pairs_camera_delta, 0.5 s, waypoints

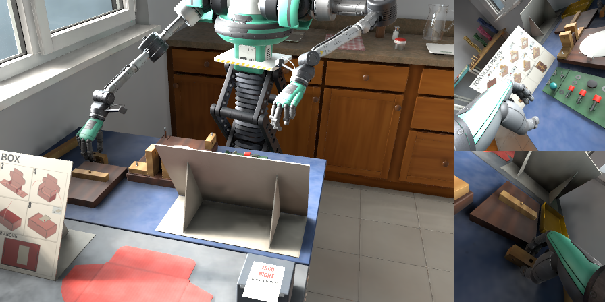R -493 19 1613, 0 89 46, -43 41 -80, 22, tips 15 26 125, 24 63 126, 6 63 126, -10 40 66, -21 39 60. L 181 -89 1412, 0 89 46, 68 -34 65, 35, tips 15 -22 124, 24 -71 125, 6 -72 126, -10 -40 66, -21 -39 60. Base. Camera 1542, 0 -89 -46

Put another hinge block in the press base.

R: position x=+0 y=+0 z=+0 grip=-18 thumb thumb_x=+2 thumb_y=+24 thumb_z=-7 index index_x=-2 index_y=-12 index_z=-3 middle middle_x=+0 middle_y=-9 middle_z=-4 ring ring_x=+0 ring_y=+0 ring_z=-6 little little_x=+1 little_y=+0 little_z=-4 | L: position x=+0 y=+0 z=+0 thumb thumb_x=+0 thumb_y=+0 thumb_z=+0 ring ring_x=+0 ring_y=+0 ring_z=+0 little little_x=+0 little_y=+0 little_z=+0 | base forward=+0 left=+0 turn_left=+0.0
